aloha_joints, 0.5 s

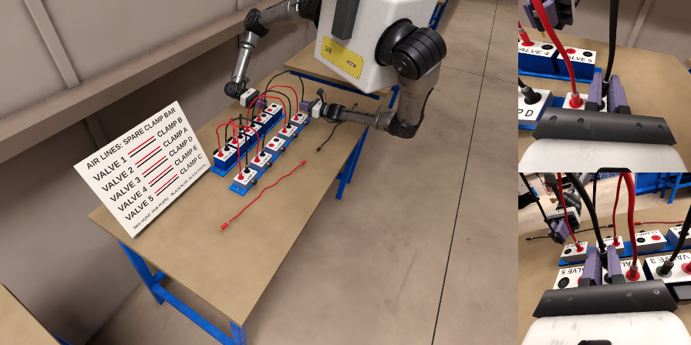R joints 21 68 -76 91 -33 82 -139, 199 -329 130, -49 86 -10, 87 50 0, 12. L joints -32 -5 -67 80 19 16 130, 6 -275 103, 49 -87 -11, -87 -49 0, 12. Torso joints 550. Base. Camera 772 719 885, -33 -62 -71, -89 46 1
[-0.566, -0.089, -1.174, 1.395, 0.339, 0.286, 2.270, 0.13, 0.363, 1.194, -1.335, 1.591, -0.579, 1.433, -2.427, 0.13, 0.550, 0.000, 0.000, 0.000]

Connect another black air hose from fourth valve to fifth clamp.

[-0.550, -0.089, -1.180, 1.371, 0.344, 0.303, 2.279, 0.00, 0.359, 1.181, -1.335, 1.569, -0.583, 1.436, -2.435, 0.00, 0.550, 0.000, 0.000, 0.000]
